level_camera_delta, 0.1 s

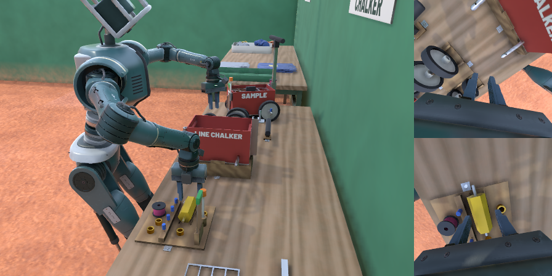R -55 646 1030, 2 100 2, 98 -2 -18, 54. L 36 517 1654, 5 100 -9, -87 0 -50, 24. Base. Camera 1459, 0 38 92, 100 0 0

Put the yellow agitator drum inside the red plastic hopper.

R497505499499500500500 L500500500 B500500500
